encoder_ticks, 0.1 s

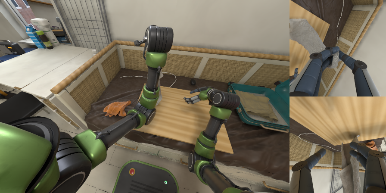R joints 6 21 127 14 -87 -139, 613 -170 230, 38 56 -74, -89 44 -13, 60, tips 0 -39 145, 12 38 147, -12 38 146. L joints -24 55 118 -42 -93 -167, 651 111 490, 66 13 -74, 67 34 66, 0, tips 0 5 146, 12 -4 147, -12 -5 146. Torso joints 237. Base. Head 14 48. Camera 110 18 719, 65 16 -74, 24 -97 0
2121,2283,3490,2206,1059,464,60,0,-39,145,12,38,147,-12,38,146,1779,2675,3393,1570,990,143,0,0,5,146,12,-4,147,-12,-5,146,237,0,0,2048,2207,2593

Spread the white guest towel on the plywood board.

2121,2283,3490,2206,1059,464,60,0,-39,145,12,38,147,-12,38,146,1779,2675,3393,1571,990,142,0,0,-25,126,12,19,133,-12,18,134,237,0,0,2048,2205,2593
